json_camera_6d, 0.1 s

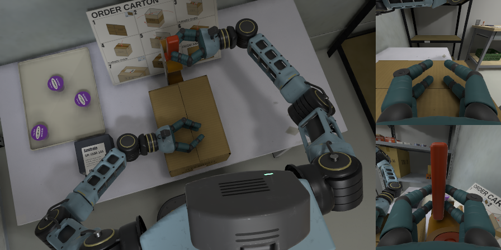R -41 -219 1049, -97 24 -7, -25 -96 14, 15, tips 19 -15 130, 19 16 131, -19 15 131, -19 -16 131. L 30 25 1132, 95 -20 23, 25 94 -25, 20, tips 18 18 131, 19 -18 131, -19 -18 131, -19 18 131. Base. Camera 1250, 0 -26 -97
{"right": {"position": [-0.041, -0.219, 1.049], "rotation": [0.034, -0.150, -0.988, -0.251, -0.958, 0.137], "gripper": 0.015, "thumb": [0.019, -0.015, 0.130], "index": [0.019, 0.016, 0.131], "middle": [-0.019, 0.015, 0.131], "ring": [-0.019, -0.016, 0.131]}, "left": {"position": [0.030, 0.025, 1.132], "rotation": [0.162, -0.294, -0.942, 0.252, 0.935, -0.249], "gripper": 0.020, "thumb": [0.018, 0.018, 0.131], "index": [0.019, -0.018, 0.131], "middle": [-0.019, -0.018, 0.131], "ring": [-0.019, 0.018, 0.131]}, "base": [0.000, 0.000, 0.000]}

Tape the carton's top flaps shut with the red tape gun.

{"right": {"position": [-0.038, -0.203, 1.056], "rotation": [0.020, -0.185, -0.983, -0.252, -0.952, 0.174], "gripper": 0.000, "thumb": [0.018, 0.011, 0.115], "index": [0.019, -0.024, 0.101], "middle": [-0.019, -0.025, 0.101], "ring": [-0.019, 0.025, 0.101]}, "left": {"position": [0.029, 0.026, 1.137], "rotation": [0.169, -0.295, -0.940, 0.254, 0.935, -0.248], "gripper": 0.020, "thumb": [0.018, 0.018, 0.131], "index": [0.019, -0.018, 0.131], "middle": [-0.019, -0.021, 0.132], "ring": [-0.019, 0.018, 0.131]}, "base": [0.000, 0.000, 0.000]}
